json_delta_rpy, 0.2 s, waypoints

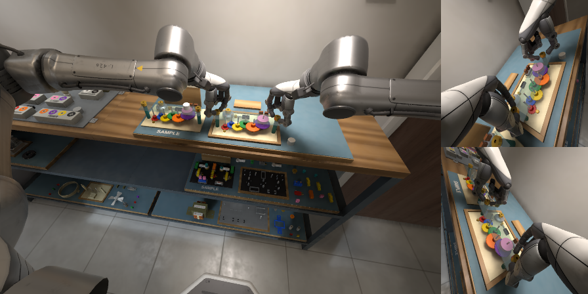R 596 -88 943, -1 -1 -100, 82 57 -1, 10, tips 17 33 122, 19 70 123, 7 47 70, -11 45 62. L 597 101 945, -1 2 -100, -82 57 2, 4, tips 18 -38 122, 19 -68 123, 7 -47 76, -11 -43 68. Base. Camera 134 13 1295, 67 11 -74, 16 -99 0

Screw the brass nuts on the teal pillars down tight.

{"right": {"position": {"x": 1.2, "y": -1.0, "z": 0.2}, "rotation": {"roll": 0.5, "pitch": 0.1, "yaw": 26.5}, "grip": 0.10, "thumb": {"thumb_x": 0.1, "thumb_y": -1.4, "thumb_z": 0.0}, "index": {"index_x": 0.0, "index_y": 0.2, "index_z": 0.0}, "middle": {"middle_x": 0.0, "middle_y": -1.0, "middle_z": 5.0}, "ring": {"ring_x": 0.0, "ring_y": -1.0, "ring_z": 4.5}}, "left": {"position": {"x": 0.7, "y": -0.7, "z": 1.0}, "rotation": {"roll": -0.5, "pitch": -0.1, "yaw": -26.5}, "grip": 0.00, "thumb": {"thumb_x": 0.2, "thumb_y": -6.6, "thumb_z": -2.3}, "index": {"index_x": 0.6, "index_y": 8.1, "index_z": -3.2}, "middle": {"middle_x": 0.0, "middle_y": 0.0, "middle_z": -2.9}, "ring": {"ring_x": 0.0, "ring_y": 0.0, "ring_z": -2.2}}}
